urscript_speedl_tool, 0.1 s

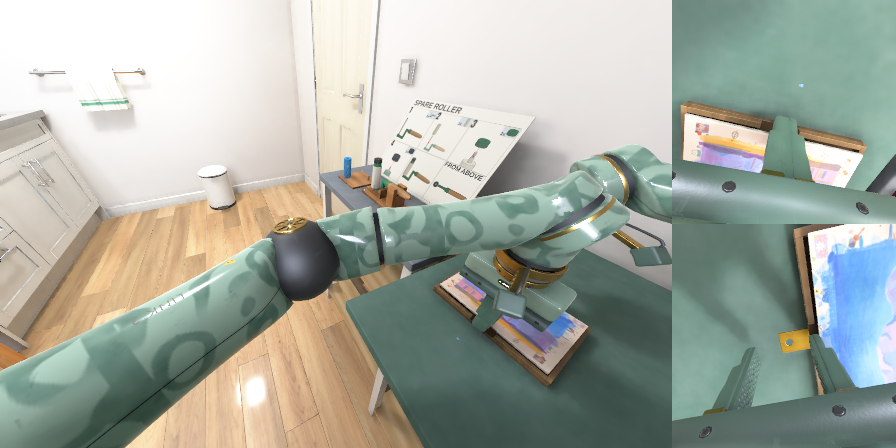R 393 340 296, 2 100 1, -84 2 -53, 50. L 239 340 205, -2 100 1, -54 -1 84, 0. Base. Camera 368, 0 58 81, 100 0 0

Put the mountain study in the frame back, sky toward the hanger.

speedl(in_tool([-0.002, -0.011, 0.018, 0.00, 0.00, 0.00]), a=5) # right
rq_move(135) # right
speedl(in_tool([0.009, -0.007, 0.006, 0.00, 0.00, 0.00]), a=5) # left
rq_move(255) # left
set_base([0.000, 0.000, 0.00])
